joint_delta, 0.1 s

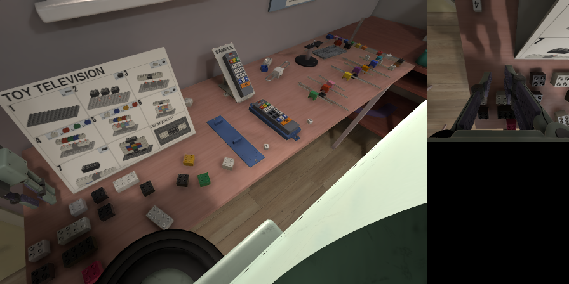R joints -87 99 76 116 75 98 -30, 599 199 73, 0 -1 -100, -2 -100 1, 24. Torso joints 533. Base. Camera 217 -44 497, 51 -37 -78, -58 -81 0

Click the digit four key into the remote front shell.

R574506531374530499557500 B500500500
